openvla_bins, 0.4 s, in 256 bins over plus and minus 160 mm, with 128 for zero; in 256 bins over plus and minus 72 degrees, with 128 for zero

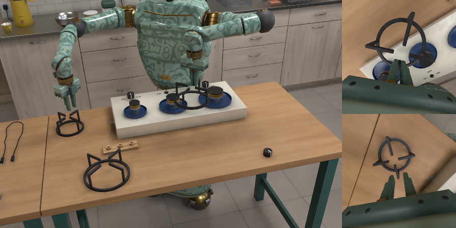R -450 -35 1621, 4 84 54, 56 -47 69, 22. L 102 -137 1567, 4 85 53, -86 -24 45, 7. Base. Camera 947, -4 -85 -53

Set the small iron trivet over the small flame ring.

121 144 137 128 128 127 52 80 103 179 128 130 129 0 128 128 128
